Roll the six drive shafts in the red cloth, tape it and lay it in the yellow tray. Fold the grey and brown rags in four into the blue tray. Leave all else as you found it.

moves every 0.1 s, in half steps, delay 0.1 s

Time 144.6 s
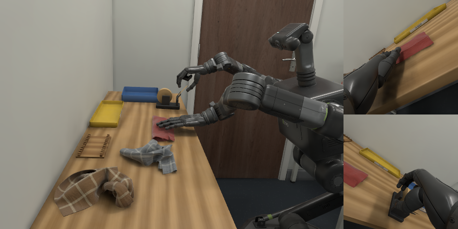C518 R520577581458591499409458499030t515524624i524569625m506570625r490540566l479539559e609565642 L514618521459591504591541508028t555396575i526360601m505347602r483355597l460377585e560548450

hold
L502500498
hold
hold
L498498498
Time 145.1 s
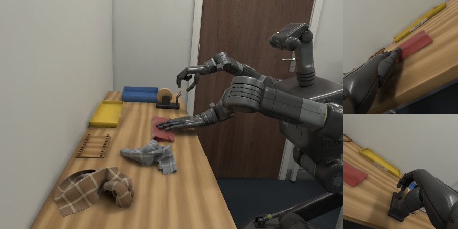C518 R519577581458591499409458499030t515524624i524569625m506570625r490540566l479539559e609565642 L514619521459591504591541508028t555396575i526360601m505347602r483355597l460377585e559550450

L494498499
L490498498
L486498497
L484498497
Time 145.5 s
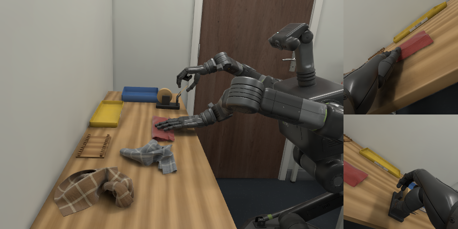C518 R519577581458591499409458499030t515524624i524569625m506570625r490540566l479539559e609565642 L512619521459591504591541508028t555396575i526360601m505347602r483355597l460377585e559551449

L484498497
L484498497
L484498497
L486498497
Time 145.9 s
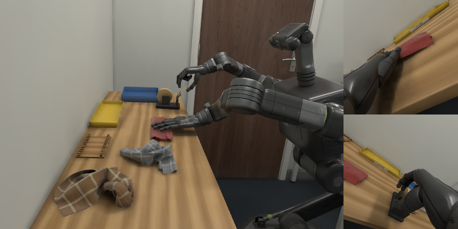C518 R519577581458591499409458499030t515524624i524569625m506570625r490540566l479539559e609565642 L508619521459591504591541508028t555396575i526360601m505347602r483355597l460377585e559552449

L486496497i500497496
L484496497e501496506
L484496497e501496506
L484498499
